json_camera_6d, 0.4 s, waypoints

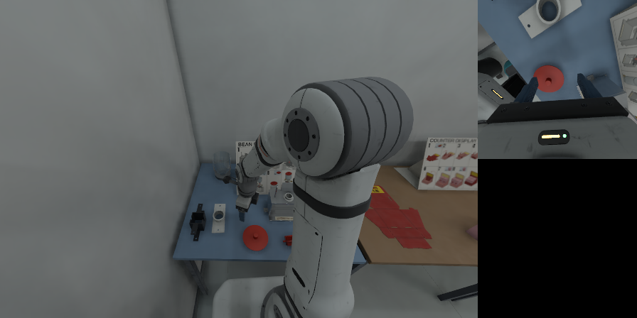R 31 215 676, 1 77 63, 38 -59 71, 80. Base. Camera 728, 0 -78 -63
{"arm": {"position": [0.031, 0.215, 0.676], "rotation": [-0.927, -0.233, 0.295, 0.375, -0.590, 0.715], "gripper": 0.080}, "base": [0.000, 0.000, 0.000]}

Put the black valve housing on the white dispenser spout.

{"arm": {"position": [-0.125, 0.226, 0.687], "rotation": [-1.000, -0.019, 0.020, 0.028, -0.631, 0.775], "gripper": 0.080}, "base": [0.000, 0.000, 0.000]}
